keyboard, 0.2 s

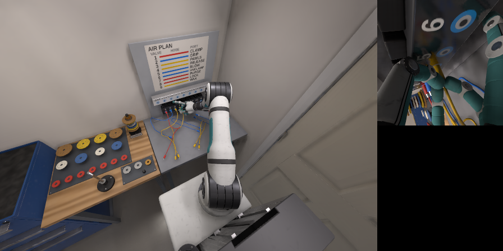R -67 734 804, -78 48 39, -12 51 -85, 4, tips 0 -4 128, 89 -29 146, 10 9 133, -10 7 132, -89 -28 145. Base. Camera 820, 0 77 64, 100 0 0

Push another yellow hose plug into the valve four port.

> d2 s5 x4 thumb 0 -1 1
